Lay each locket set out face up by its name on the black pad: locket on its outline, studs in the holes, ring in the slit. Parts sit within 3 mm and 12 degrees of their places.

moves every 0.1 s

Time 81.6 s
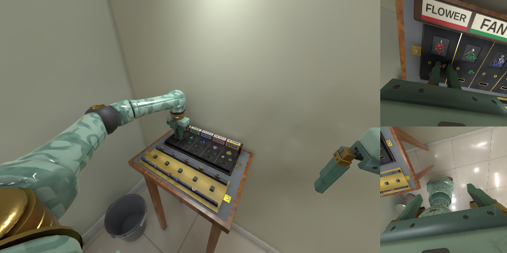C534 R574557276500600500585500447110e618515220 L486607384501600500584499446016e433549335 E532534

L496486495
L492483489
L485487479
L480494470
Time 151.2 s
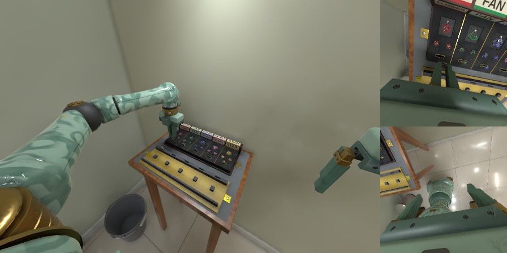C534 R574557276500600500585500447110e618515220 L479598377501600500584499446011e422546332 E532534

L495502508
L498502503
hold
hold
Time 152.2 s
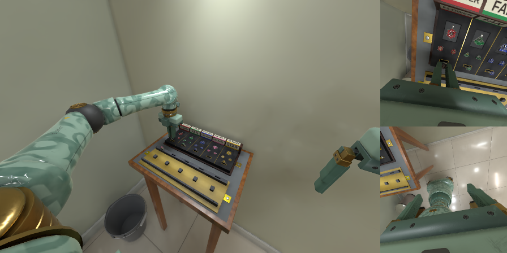C534 R574557276500600500585500447110e618515220 L478601380501600500584499446011e422547332 E532534

L500507500
L500505499
L500504499
L500505499
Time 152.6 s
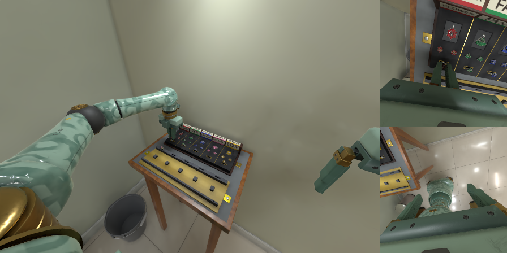C534 R574557276500600500585500447110e618515220 L478603380501600501584500446011e423548332 E532534

L500508500
L500508500
L499506500
L499504499
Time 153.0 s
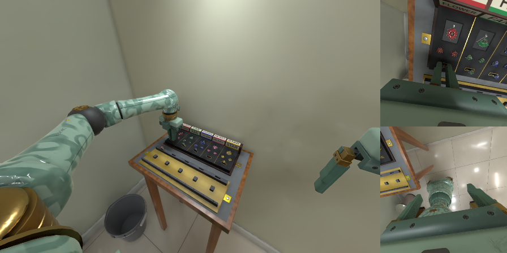C534 R574557276500600500585500447110e618515220 L478605380501600500584499446011e423549332 E532534

hold
hold
L500501500500500500510
L500499500500500500506
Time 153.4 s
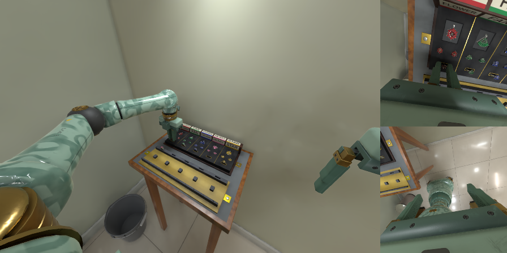C534 R574557276500600500585500447110e618515220 L478606380501600501584499446020e422549332 E532534

L500495500
L499490498500500500509
L495489492
L490490485
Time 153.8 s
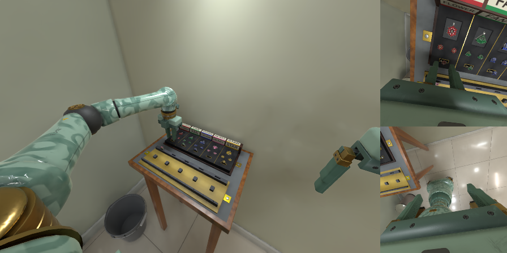C534 R574557276500600500585500447110e618515220 L477602378501600501584499446026e421548331 E532534

L484493478
L480497474
L480500473
L483502475
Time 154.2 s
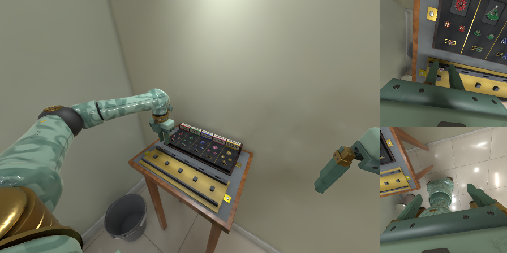C534 R574557276500600500585500447110e618515220 L469601368501600501584500446026e410547326 E532534

L489503483
L494504491
L498504497
hold
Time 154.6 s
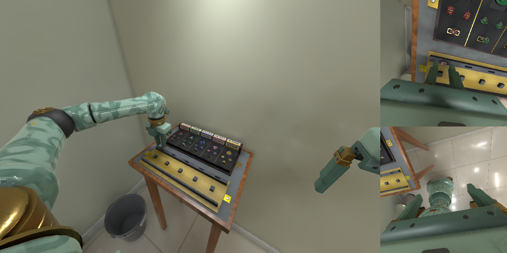C534 R574557276500600500585500447110e618515220 L467603364501600501584500446026e406547324 E532534

hold
hold
L500499500
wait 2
L500502500
L500505500
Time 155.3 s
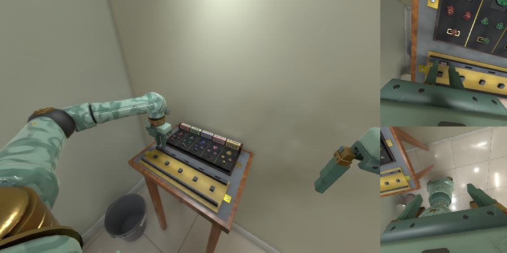C534 R574557276500600500585500447110e618515220 L467603365501600501584499446026e406547324 E532534

L500507499
L500506499
L500504499
L500502500
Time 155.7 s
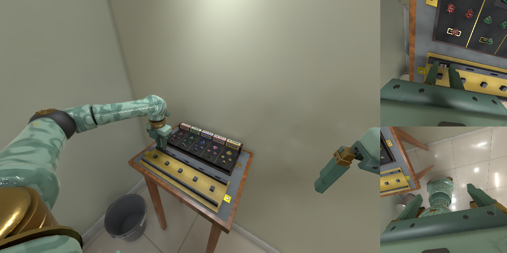C534 R574557276500600500585500447110e618515220 L467606365501600501584499446026e406548324 E532534

hold
hold
L500499499500500500474
hold
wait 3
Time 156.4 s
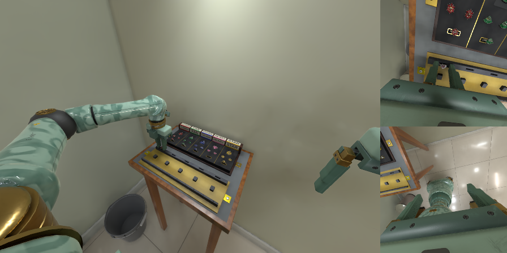C534 R574557276500600500585500447110e618515220 L467606365501600500584499446021e406548324 E532534

hold
hold
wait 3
L499494500
L500487500
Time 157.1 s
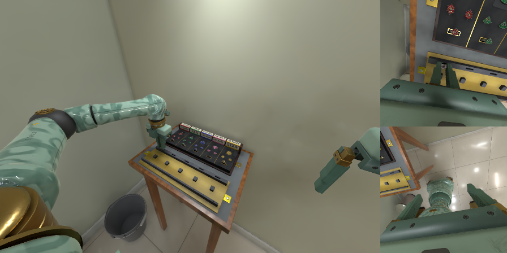C534 R574557276500600500585500447110e618515220 L467604365501600501584499446012e406548324 E532534

L505481498
L512480496
L524485494
L535492492
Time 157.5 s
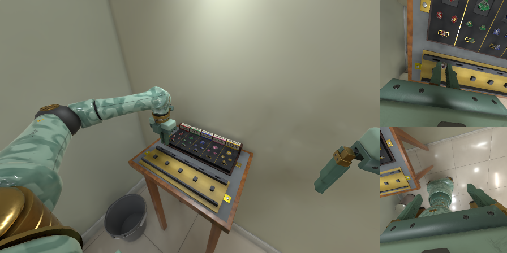C534 R574557276500600500585500447110e618515220 L474598363501600500584499446012e409546326 E532534

L544498489
L549499488
L550499488
L551499487
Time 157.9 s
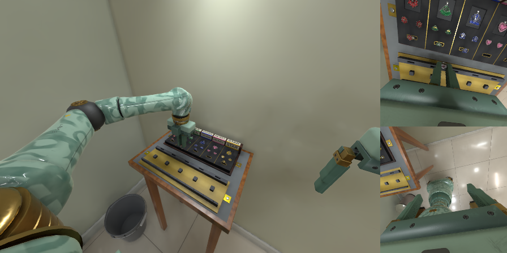C534 R574557276500600500585500447110e618515220 L495597358500600500584500446012e424545332 E532534

L550500487
L549500488
L545499489
L539499490
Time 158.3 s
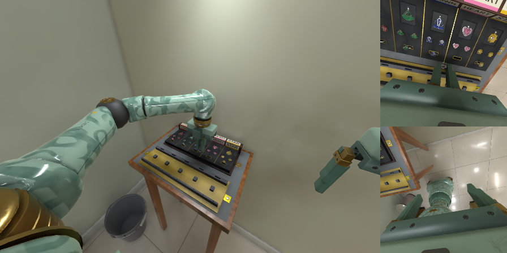C534 R574557276500600500585500447110e618515220 L515597353500600500584500446012e442545336 E532534

L530500492
L521501495
L511502497
hold
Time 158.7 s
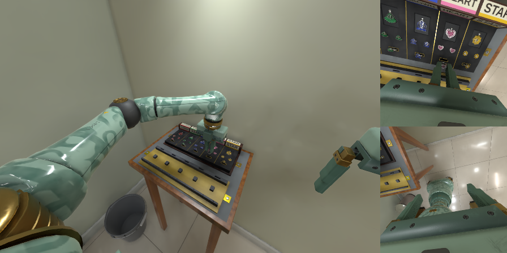C534 R574557276500600500585500447110e618515220 L522598351501600500584499446012e451545336 E532534

L500501499
hold
hold
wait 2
L499506500
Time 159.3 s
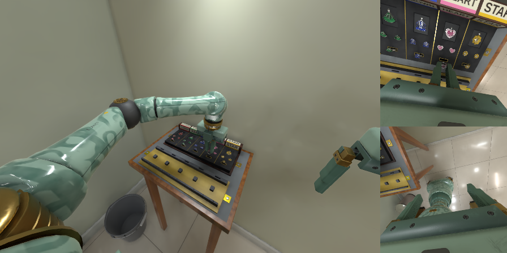C534 R574557276500600500585500447110e618515220 L522598351501600500584499446012e451545336 E532534

L500511500
L500511500
L500506500
L499504499
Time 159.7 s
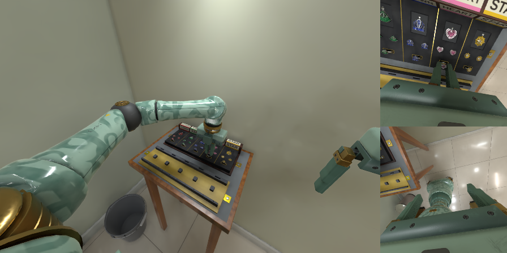C534 R574557276500600500585500447110e618515220 L522602351501600500584499446012e451547336 E532534

L499504499
L500506499
L500507500
L500508500
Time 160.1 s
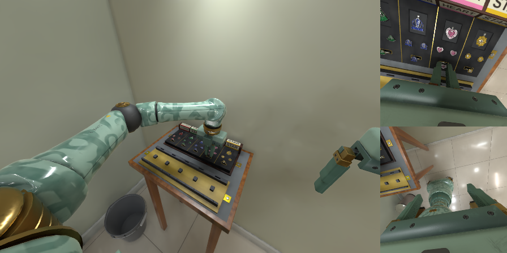C534 R574557276500600500585500447110e618515220 L522604351501600500584499446012e451549336 E532534

L499506500
hold
hold
hold
L499501500500500500510
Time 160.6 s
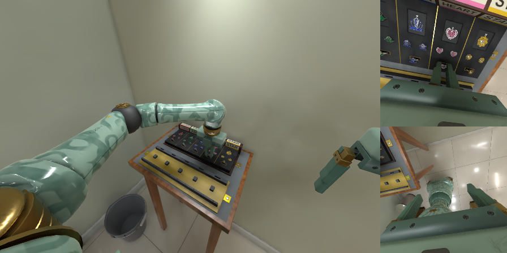C534 R574557276500600500585500447110e618515220 L522605351501600500584499446012e451549336 E532534

L499499500500500500506
L500494499
L500488499500500500540
L498480500500500500540
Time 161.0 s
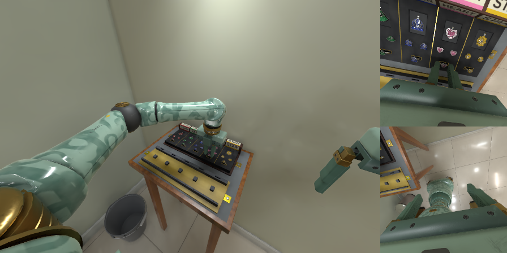C534 R574557276500600500585500447110e618515220 L522603351501600500584499446035e450548336 E532534

L496473503500500500540
L495464504500500500522
L494457505
L493451505
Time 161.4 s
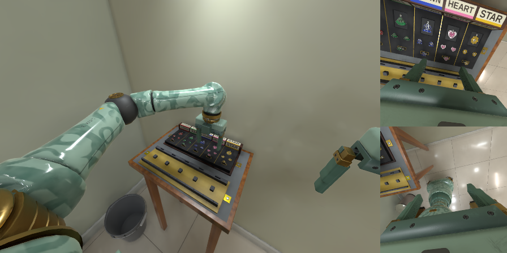C534 R574557276500600500585500447110e618515220 L520589353501600500584499446080e449540336 E532534

L493449505
L493452505
L494459504
L496468503
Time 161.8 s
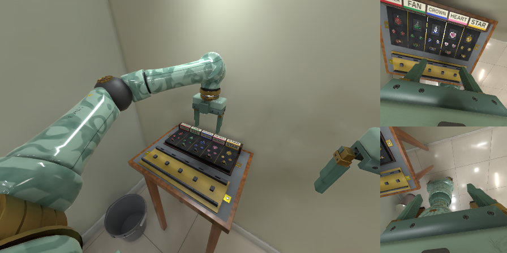C534 R574557276500600500585500447110e618515220 L518569355501600500584499446080e448528335 E532534

L497477503
L498486502
L499493500
hold
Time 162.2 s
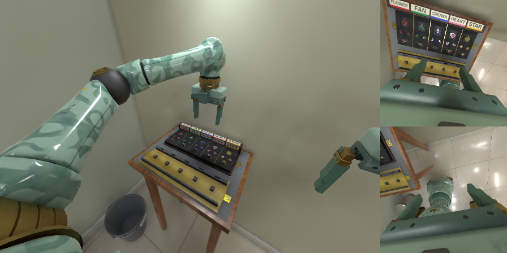C534 R574557276500600500585500447110e618515220 L517562356501600500584499446080e449524334 E532534

L499499500
hold
hold
hold
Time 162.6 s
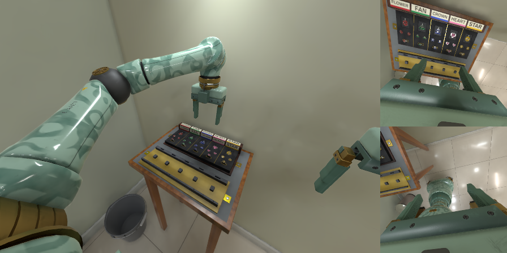C534 R574557276500600500585500447110e618515220 L517562356501600500584499446080e449524334 E532534

hold
hold
hold
hold
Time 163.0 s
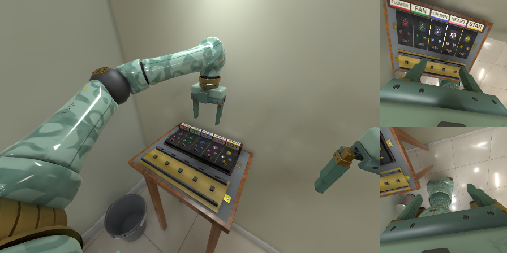C534 R574557276500600500585500447110e618515220 L517562356501600500584499446080e449524334 E532534

hold
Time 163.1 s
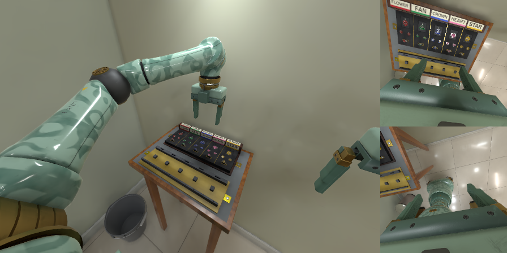C534 R574557276500600500585500447110e618515220 L517562356501600500584499446080e449524334 E532534

hold
L500499499
done
